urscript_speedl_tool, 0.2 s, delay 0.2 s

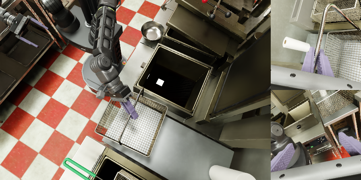R -553 744 594, 83 43 -35, -49 27 -83, 110. L -3 663 113, 48 59 -65, -58 77 26, 10. Camera 1919, 1 94 33, 100 -1 0

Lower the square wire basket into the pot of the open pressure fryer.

speedl(in_tool([0.000, 0.000, 0.000, 0.00, 0.00, 0.00]), a=5) # right
rq_move(0) # right
speedl(in_tool([-0.048, -0.147, -0.108, -0.02, 0.05, 0.02]), a=5) # left
rq_move(255) # left
